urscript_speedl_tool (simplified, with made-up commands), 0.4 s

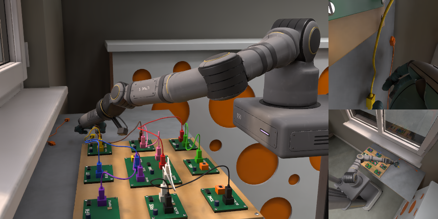R -224 314 1081, -8 68 73, -99 0 -11, 11, tips 15 23 90, 15 57 91, 5 36 62. Base. Camera 1133, 0 22 98, 100 1 0

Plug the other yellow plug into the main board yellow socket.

speedl(in_tool([0.005, 0.001, 0.033, 0.00, 0.00, 0.00]), a=5)
rq_move(219)
set_thumb([0.000, 0.000, 0.000])
set_index([0.000, 0.000, 0.000])
set_middle([0.000, 0.000, 0.000])
set_base([0.000, 0.000, 0.000])
